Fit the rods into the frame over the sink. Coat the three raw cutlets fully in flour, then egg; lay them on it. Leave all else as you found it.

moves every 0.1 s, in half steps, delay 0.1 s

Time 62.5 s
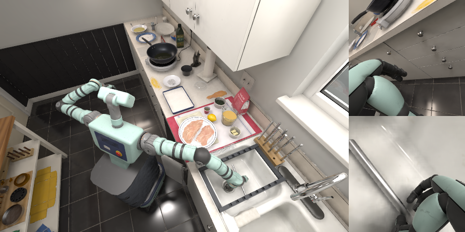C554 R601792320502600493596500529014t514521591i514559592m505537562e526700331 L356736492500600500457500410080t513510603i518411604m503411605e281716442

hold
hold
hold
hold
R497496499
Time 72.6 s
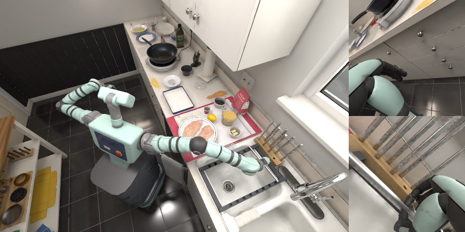C554 R622737333533594509589466531002t514528590i516547591m505538553e521681338 L356736492500600500457500410080t513510603i518411604m503411605e281716442

R499506496500504500500
R501518494500508500500
R499518496500506500500
R498514497
R497512499
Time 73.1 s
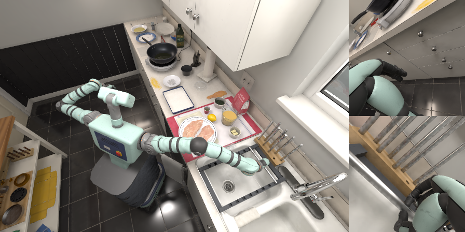C554 R623741332533594508590466528002t514528590i516547591m505538553e522683337 L356736492500600500457500410080t513510603i518411604m503411605e281716442

R497512499
R497506499
R497500499
hold
hold
Rt501505498i501494497
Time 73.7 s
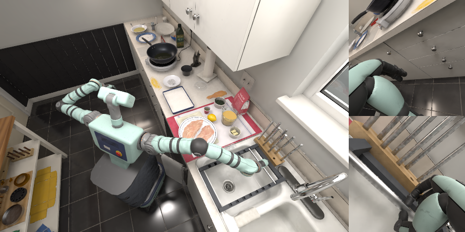C554 R622744332533594508590466528002t514528590i517547591m505538553e522684337 L356736492500600500457500410080t513510603i518411604m503411605e281716442

Rt500501500i500499500
Rt500499500i500501500
Rt500498500i500502500
Rt500498499i500502499
Rt500497500i500502499
Rt500492501i499511500m500499504
Rt500493501i498509500m500500505
Rt500497500m500500506
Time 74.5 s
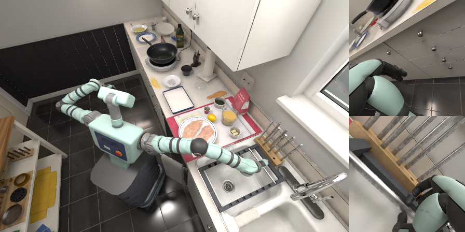C554 R622744332533594508590466528009t514523590i516552591m505538553e522684337 L356736492500600500457500410080t513510603i518411604m503411605e281716442

Rm500500505
Rm500500504
Rm500499504
R495488496
R489474495
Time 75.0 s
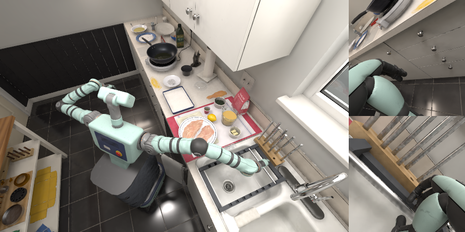C554 R622744332533594508590466528015t514520591i514559591m505537561e522684337 L356736492500600500457500410080t513510603i518411604m503411605e281716442

R481454493503502501500
R473434489504504499500
R467424479512508497500
R462422465524514493500e462452489
R465432461531516492500
